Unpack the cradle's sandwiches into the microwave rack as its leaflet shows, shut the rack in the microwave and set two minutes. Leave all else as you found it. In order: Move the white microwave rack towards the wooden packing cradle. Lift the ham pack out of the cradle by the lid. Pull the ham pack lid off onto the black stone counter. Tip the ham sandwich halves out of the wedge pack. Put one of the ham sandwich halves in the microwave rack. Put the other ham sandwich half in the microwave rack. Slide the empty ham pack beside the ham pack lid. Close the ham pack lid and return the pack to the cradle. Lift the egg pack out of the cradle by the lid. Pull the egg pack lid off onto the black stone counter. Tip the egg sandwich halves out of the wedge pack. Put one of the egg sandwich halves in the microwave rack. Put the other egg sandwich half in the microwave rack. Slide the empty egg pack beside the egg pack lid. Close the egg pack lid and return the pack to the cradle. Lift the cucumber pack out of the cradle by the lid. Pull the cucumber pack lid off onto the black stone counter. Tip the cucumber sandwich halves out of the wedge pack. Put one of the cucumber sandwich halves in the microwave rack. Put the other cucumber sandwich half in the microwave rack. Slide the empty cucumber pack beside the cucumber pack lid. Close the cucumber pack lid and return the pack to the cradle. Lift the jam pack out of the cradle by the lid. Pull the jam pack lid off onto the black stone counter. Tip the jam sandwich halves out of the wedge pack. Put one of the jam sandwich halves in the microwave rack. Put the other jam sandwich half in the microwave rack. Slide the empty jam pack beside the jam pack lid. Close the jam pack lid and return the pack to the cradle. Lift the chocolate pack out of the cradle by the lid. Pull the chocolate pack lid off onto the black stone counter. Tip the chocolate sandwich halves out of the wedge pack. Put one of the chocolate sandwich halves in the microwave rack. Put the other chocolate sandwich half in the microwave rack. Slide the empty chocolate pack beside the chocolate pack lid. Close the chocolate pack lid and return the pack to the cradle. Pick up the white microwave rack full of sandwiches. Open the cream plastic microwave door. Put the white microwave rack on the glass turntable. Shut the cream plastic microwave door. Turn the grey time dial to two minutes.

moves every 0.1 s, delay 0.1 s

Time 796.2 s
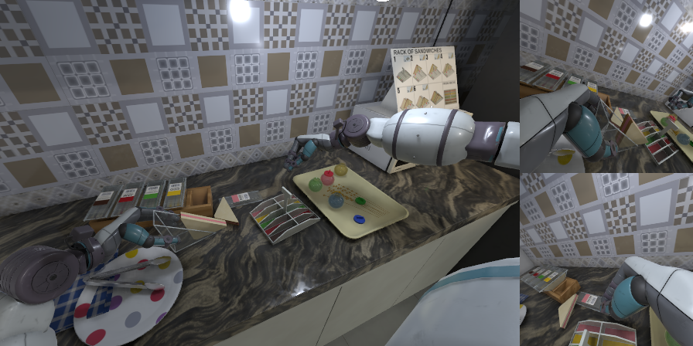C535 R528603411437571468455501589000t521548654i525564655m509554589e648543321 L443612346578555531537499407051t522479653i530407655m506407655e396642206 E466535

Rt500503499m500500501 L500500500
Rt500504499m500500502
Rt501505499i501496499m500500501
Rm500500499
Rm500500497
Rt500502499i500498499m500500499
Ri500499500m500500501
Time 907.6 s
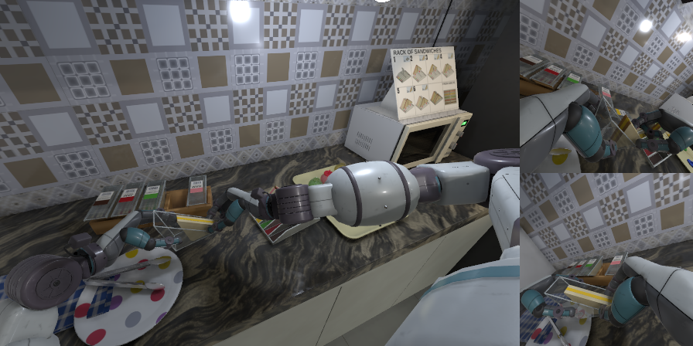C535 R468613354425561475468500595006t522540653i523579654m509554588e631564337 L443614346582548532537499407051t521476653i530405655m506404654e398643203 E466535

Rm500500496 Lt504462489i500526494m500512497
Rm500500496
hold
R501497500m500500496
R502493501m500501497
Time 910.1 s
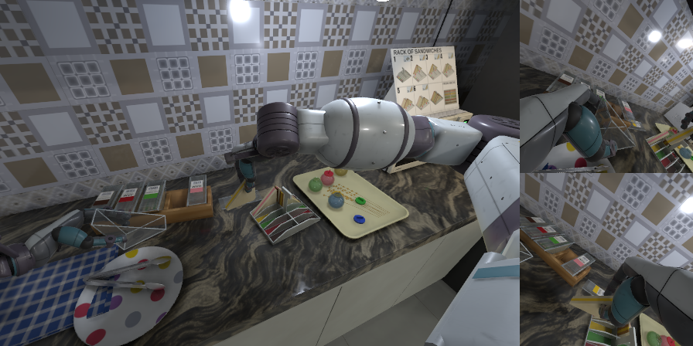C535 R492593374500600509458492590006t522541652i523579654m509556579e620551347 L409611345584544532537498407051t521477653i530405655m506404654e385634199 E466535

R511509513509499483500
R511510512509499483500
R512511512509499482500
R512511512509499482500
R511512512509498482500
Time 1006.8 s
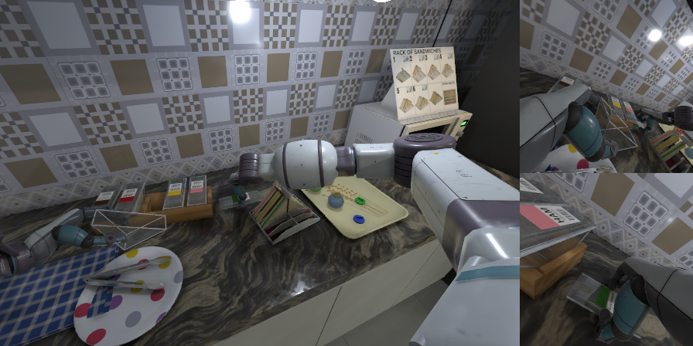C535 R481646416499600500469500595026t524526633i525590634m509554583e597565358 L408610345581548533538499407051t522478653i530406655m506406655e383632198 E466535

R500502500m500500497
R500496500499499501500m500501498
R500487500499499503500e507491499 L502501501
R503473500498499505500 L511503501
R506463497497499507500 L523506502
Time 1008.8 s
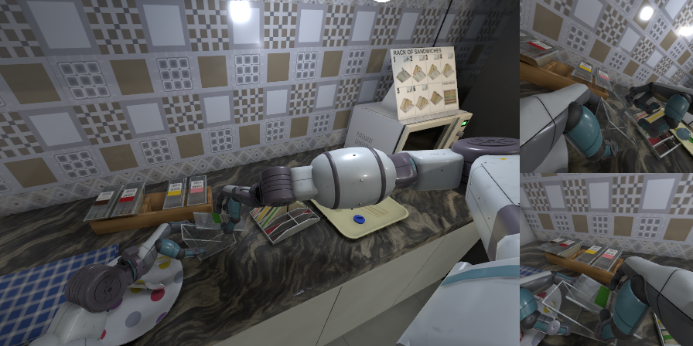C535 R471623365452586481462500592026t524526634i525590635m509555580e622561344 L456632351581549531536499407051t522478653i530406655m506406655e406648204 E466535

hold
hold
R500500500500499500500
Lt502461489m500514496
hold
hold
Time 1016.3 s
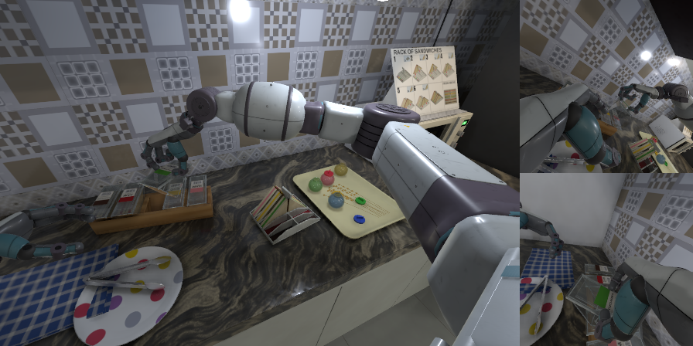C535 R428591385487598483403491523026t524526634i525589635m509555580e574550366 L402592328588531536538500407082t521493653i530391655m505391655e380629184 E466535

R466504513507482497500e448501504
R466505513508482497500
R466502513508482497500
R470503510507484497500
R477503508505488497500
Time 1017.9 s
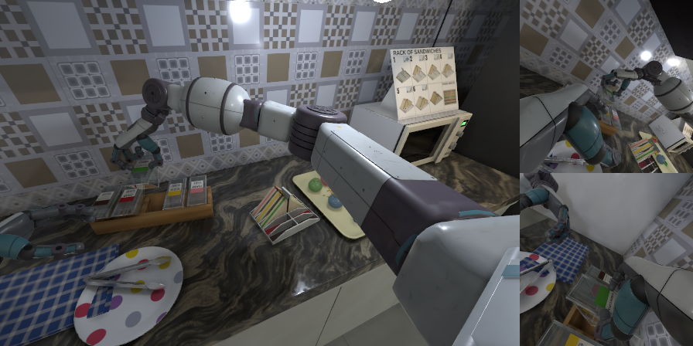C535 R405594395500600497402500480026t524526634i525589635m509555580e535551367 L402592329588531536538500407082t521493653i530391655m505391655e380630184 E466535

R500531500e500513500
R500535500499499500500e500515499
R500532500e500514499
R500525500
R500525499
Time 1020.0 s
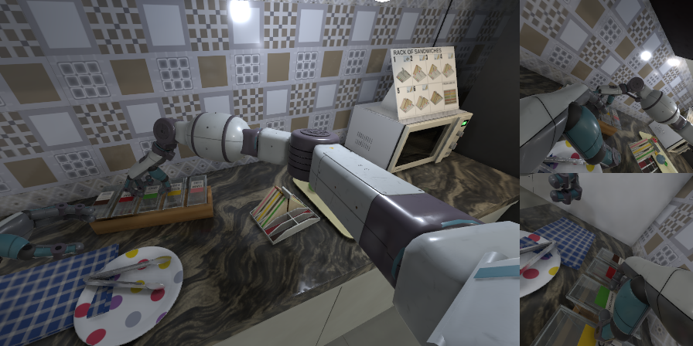C535 R405622395501600497402500479029t524524634i525592635m509555580e534565365 L402592329588531536538500407082t521493653i530391655m505391655e380629184 E466535

R501487500t500498500
R496476501t500498500
R489470502t500499500m500499506
R475475503501500500500t500501500m500498509
R459489504502500500500m500499509 L499500500
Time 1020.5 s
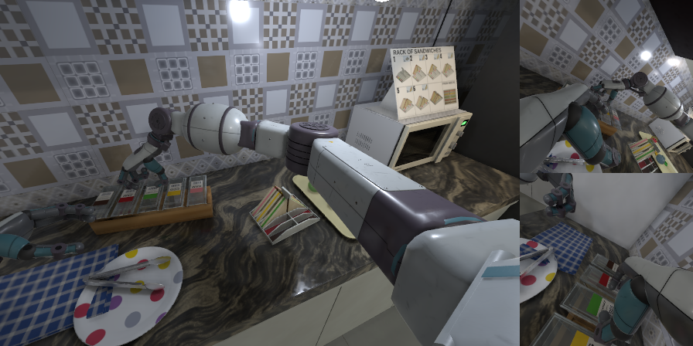C535 R402612396500600497402500479031t524522634i525592635m509554583e532561365 L402592329588531536538500407082t521493653i530391655m505391655e380630184 E466535

R455500504502500500500m499500507e452496488
R464503504502500500500m499501505e462496489
R478500503e477496492
R490500502e488499495
R496500501e496500498
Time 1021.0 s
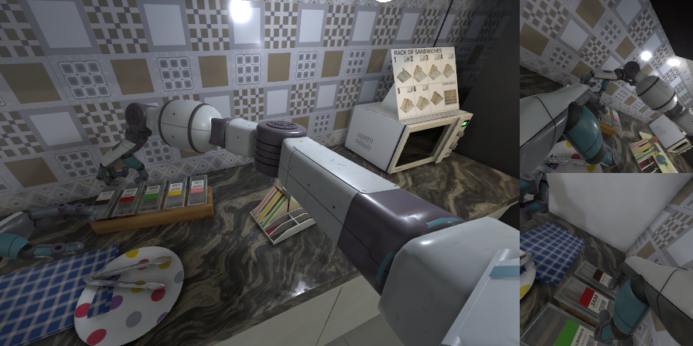C535 R386611397501600499402500479029t524524634i525592635m508554592e513558361 L402592329588531536538500407082t521493653i530391655m505391655e380629184 E466535

hold
hold
hold
hold
R500500500
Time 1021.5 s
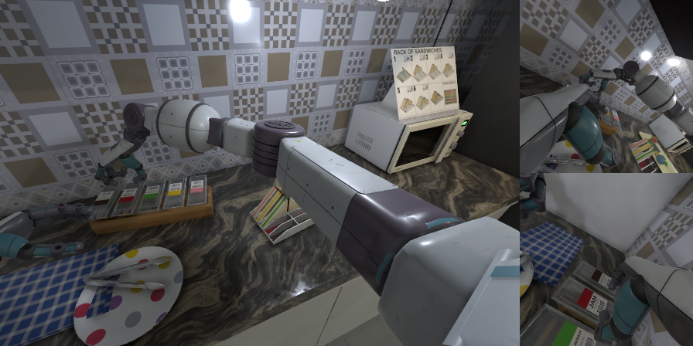C535 R385611398500600499402500479029t524524634i525592635m508554593e512558360 L402591328588531536538500407082t521493653i530391655m505391655e380629184 E466535

hold
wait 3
R502506493
R503513487501501501500
R504519484
R504518487
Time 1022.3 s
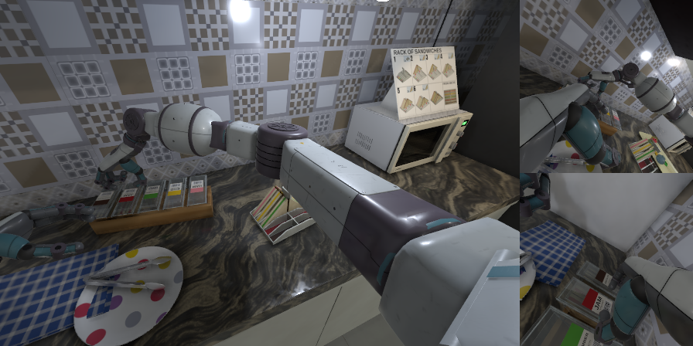C535 R386615394500600500402500480029t524524634i525592635m508554593e514559361 L402592328588531536538500407082t521493653i530391655m505391655e380629184 E466535

R502515492
R500513497
R500511500
R500510500
hold
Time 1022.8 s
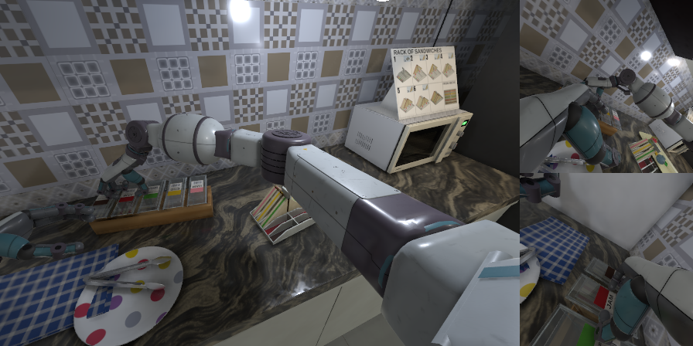C535 R386621392499600500402499480029t524524634i525592635m508554593e517564361 L402592328588531536538500407082t521493653i530391655m505391655e380629184 E466535

hold
hold
R500505501
Rt500501500i500498500
Rt500504500i500495500
Rt500504500
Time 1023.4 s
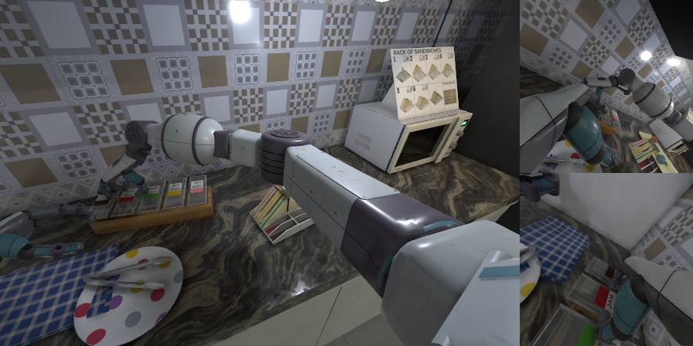C535 R386622392500600501402501480029t524524633i525592635m508554593e516564361 L402592329588531536538500407082t521493653i530391655m505391655e380629184 E466535

Rt500505500i500501500
Rt500504499i500497499
Rm500500498
Rm500500497
hold
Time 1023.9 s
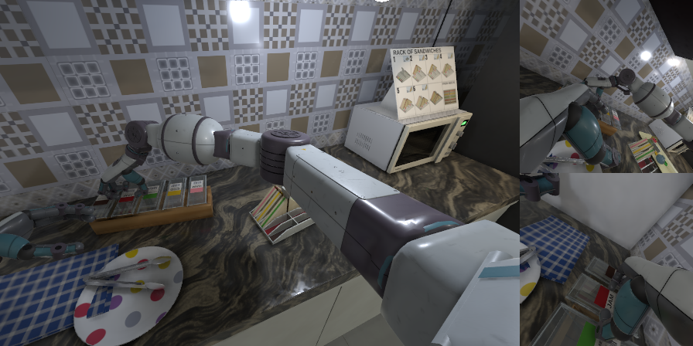C535 R386622392500600501402501480026t524526633i525591635m508554592e516564361 L402591329588531536538500407082t521493653i530391655m505391655e380629184 E466535

hold
Rm500500499
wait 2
R500500500499500501500e501497501
R500494501498500501500
R499485501498499501500
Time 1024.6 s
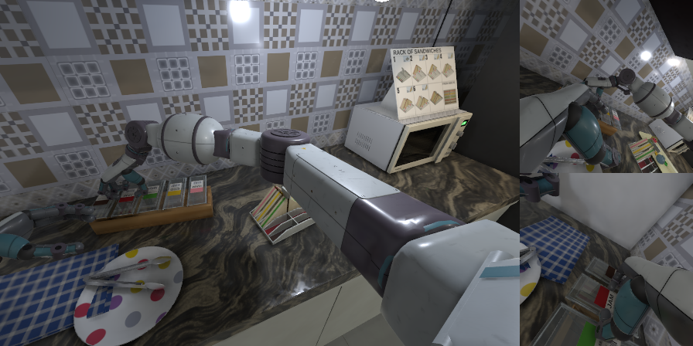C535 R386621392501600500402501480026t524526633i525590635m508554589e516563361 L402592329588531536538500407082t521493653i530391655m505391655e380629184 E466535

R500478500498499500500t501504499i501495499
R500470500
R500467500499500500500t500505499i501494499m501500498
R500463500e500480502
R500460500t500507498i501493498e500477502
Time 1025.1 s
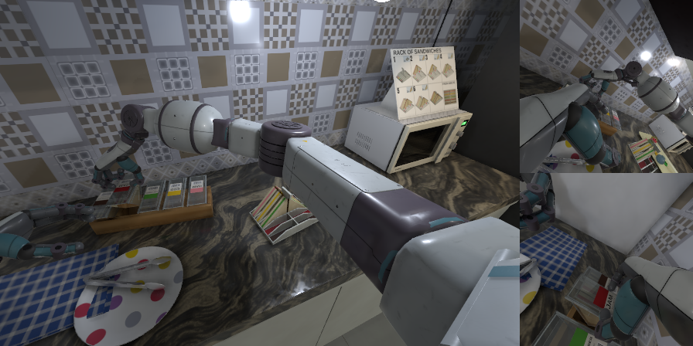C535 R386608392500600497402499479025t524526634i525589635m509554588e516558362 L402592329588531536538500407082t521493653i530391655m505391655e380629184 E466535

R502458499500501500500e503477503
R507461497500503500500t501509498i501492497m500500499e510480505
R519470494499509500500
R531480490499515500500
R540491486499519500500t500510497i501490497m500500499
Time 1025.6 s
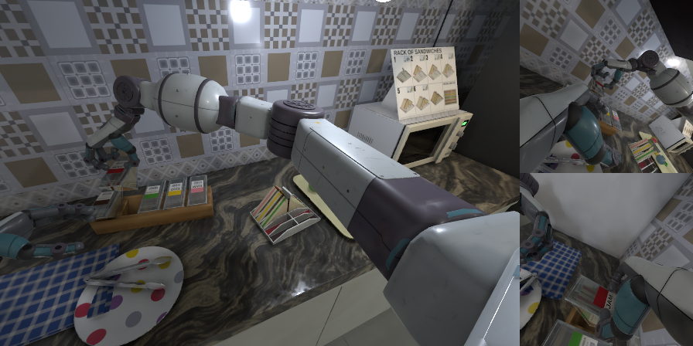C535 R392590390500600497401500488025t524527634i525589635m509554587e522548364 L402592329588531536538500407082t521493653i530391655m505391655e380629184 E466535

R542495484499519501500
R542498484499519501500t501512496i502489496m500500498e556488506
R540498484498520500500e551486503
R540498484498520500500e548487500
R540499484498520500500t501513496i502487495m500500499e543491499
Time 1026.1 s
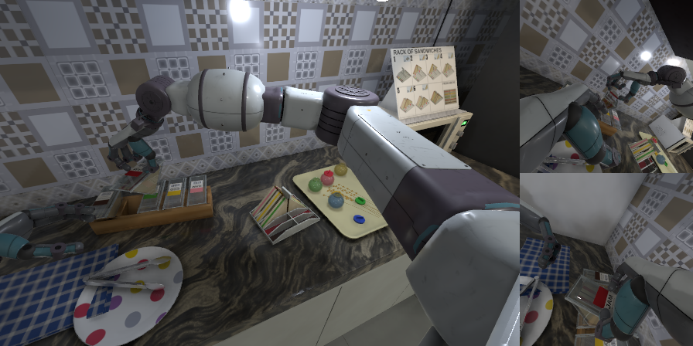C535 R412588382498600497403498523025t524527634i525589636m509554585e550542368 L402592328588531536538500407082t521493653i530391655m505391655e380629184 E466535

R539499483499520500500e540492497
R537502481499520500500t501515496i502486495m500500499e534495497
R533500480499520500500e529495496
R531505478498520499500t501516495i502485494m500500499e523499497 L501503500
R527504476499520500500e517498497 L506504503501500498500
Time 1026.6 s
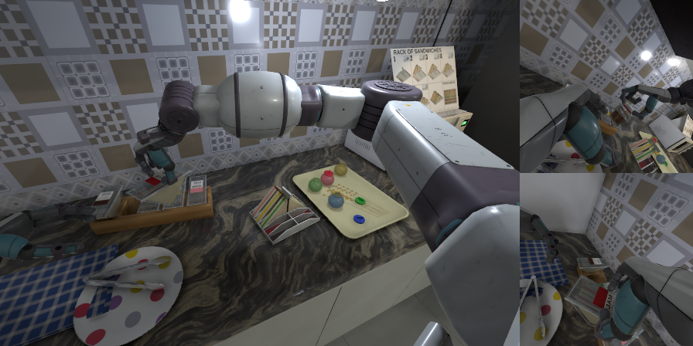C535 R431589372495600496417498556025t525527634i525589636m509554584e570538367 L402592329588531536538500407082t521493653i530391655m505391655e380630184 E466535

R526508474499520499500e512499498 L514511506502500495500
R524508473499519499500t501518494i503483494m500501499e505499498 L525516511503500492500
R522507474499519499500e501499499 L533521514504500490500
R520508475499518499500t501519493i503482493m500501498e497500500 L537525516505500489500
R519508477499517499500e496501501 L536525515505500489500
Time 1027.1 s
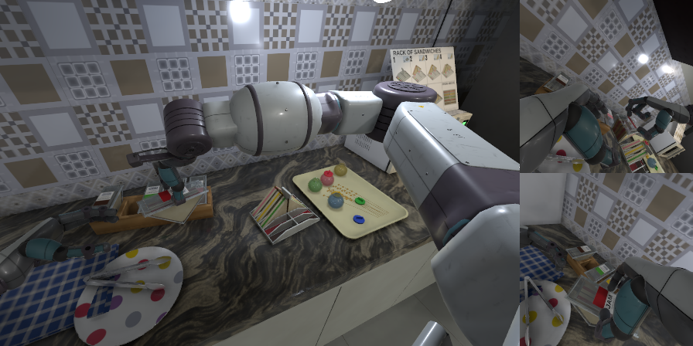C535 R443592359492600497441498581025t525527634i525589636m509555582e577539365 L413599334591518537538500407082t521493653i530391655m505391655e388637186 E466535

R515506480499514499500 L527518512504500491500
R512504484500511499500t501520493i503481492m500500499 L518511507502500494500
R508503488500508499500 L510506504501500496500
R505503492500506499500t501521492i503479491 L506505502
R503502496
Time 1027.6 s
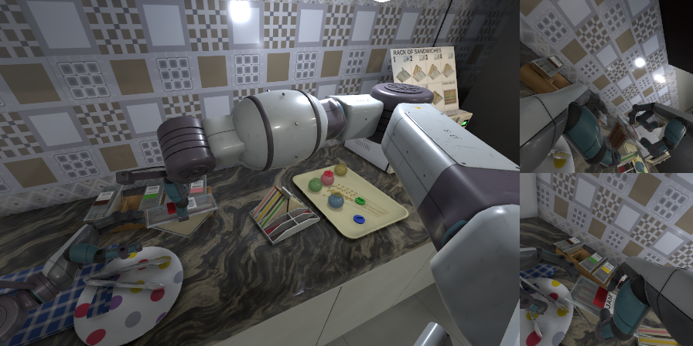C535 R450595351491600498460498591025t524527634i526589636m509556580e576539366 L424605338593505537538500407082t521493653i530391655m505391655e402647189 E466535

Rt502522491m500500499
R500500500499500499500
hold
hold
hold
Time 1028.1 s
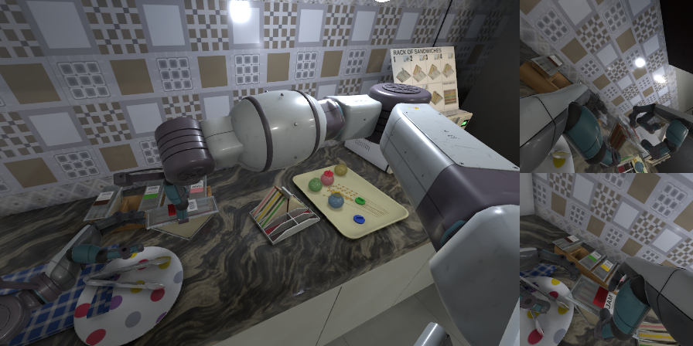C535 R451595350492600497461500592026t525527634i525589636m509556579e575540366 L425605338593505537538500407082t521493653i530391655m505391655e403647189 E466535

L508503503501500498500
L517505507502500496500
L527507512502500495500
L532504514502500496500
L533502515e521510513
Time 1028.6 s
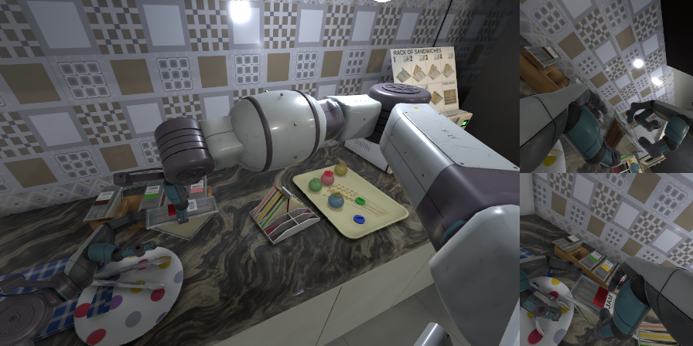C535 R451595350492600497461500592026t525526634i525589636m509556579e575540366 L432607341593499537537500407082t521493653i530391655m505391655e408650191 E466535

L532500513
R500500500 L526499510
L519500507
Rt500523492i504478490m500500499 L511500505
L507500503
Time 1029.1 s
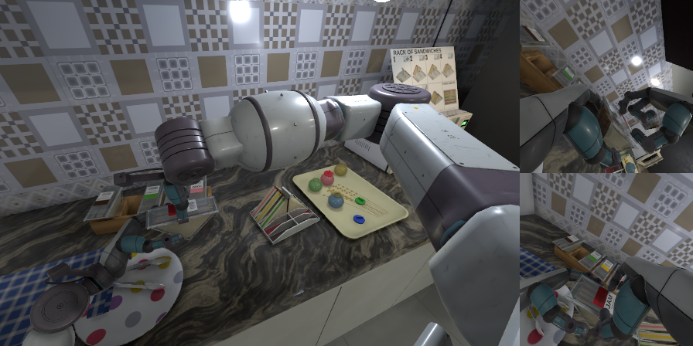C535 R451595350492600497461500592026t525526634i525589636m509556579e575540366 L445607347593498537537500407082t521493653i530391655m505391655e415654197 E466535

hold
hold
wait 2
Lt500499500i500501500m500502500
Lt500496500i500504500m500505500
hold
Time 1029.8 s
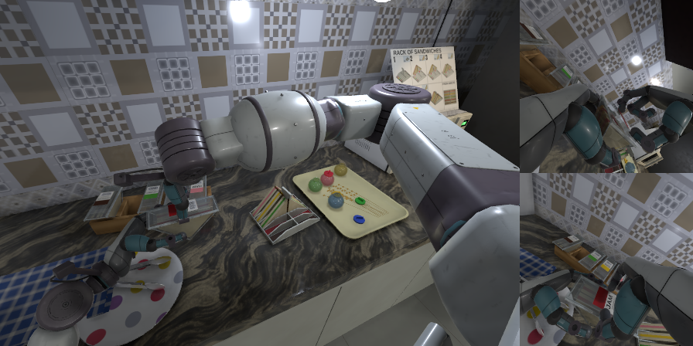C535 R451595350492600497461500592026t524526634i525589636m509556579e575540366 L447607347593498537537500407081t522493653i530391655m505392655e416654197 E466535

Lt500496500i500504500m500505500
Lt500496500i500504500m500505500
Li500504500m500505500
Lt500496500i500504500m500505500
Lt500496500i500505500m500506500
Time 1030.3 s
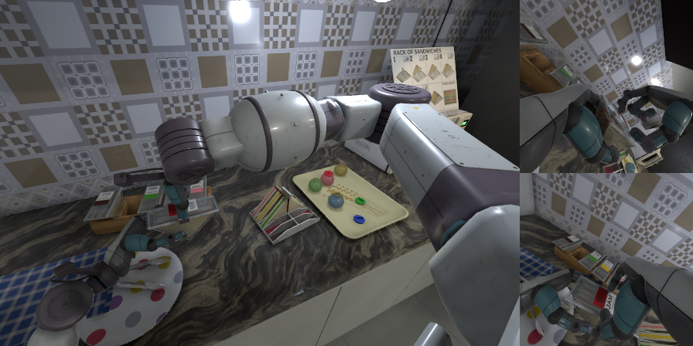C535 R451595350492600497461500592026t524526634i525589636m509556579e575540366 L447607347593498537537500407068t522487653i530398655m505400655e416654197 E466535

Lt500496500i500505500m500506500
Lt500496500i500505500m500506500
Lt500496500i500505500m500500499
Lt500496500i500505500
Lt500496500i500501500
